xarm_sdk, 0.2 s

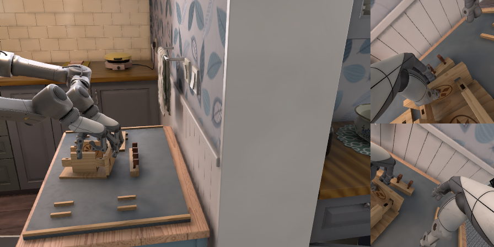R 641 -209 975, -1 10 -99, 99 11 0, 95, tips 10 -4 133, 26 106 135, 7 106 135, -11 44 71. L 653 -44 909, 2 0 -100, -100 3 -2, 7, tips 17 -39 134, 25 -62 135, 7 -62 135, -11 -46 60. Base. Camera 893 -1191 1467, 4 93 -37, 100 -4 0
right.set_servo_cartesian([640.9, -208.6, 974.7, 179.8, -5.8, 96.3])
right.set_gripper_position(776)
right.move_thumb(9.6, -4.5, 133.5)
right.move_index(25.6, 106.4, 135.4)
right.move_middle(7.3, 106.3, 135.3)
right.move_ring(-10.8, 43.6, 71.2)
left.set_servo_cartesian([653.2, -43.5, 908.8, -178.9, 0.3, -91.9])
left.set_gripper_position(55)
left.move_thumb(16.6, -38.7, 134.2)
left.move_index(25.4, -61.6, 135.2)
left.move_middle(6.8, -61.6, 134.9)
left.move_ring(-10.9, -46.4, 60.1)
base.move(0.0, 0.0, 0.0)

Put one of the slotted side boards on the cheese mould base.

right.set_servo_cartesian([641.0, -208.7, 974.6, 179.8, -5.8, 96.3])
right.set_gripper_position(777)
right.move_thumb(9.5, -4.5, 133.5)
right.move_index(25.6, 105.7, 135.4)
right.move_middle(7.3, 105.8, 135.3)
right.move_ring(-10.8, 43.6, 70.6)
left.set_servo_cartesian([652.6, -44.3, 906.5, -178.9, 0.3, -91.8])
left.set_gripper_position(0)
left.move_thumb(16.1, -57.7, 127.2)
left.move_index(23.9, -51.9, 131.3)
left.move_middle(6.4, -52.6, 130.2)
left.move_ring(-10.8, -46.1, 60.4)
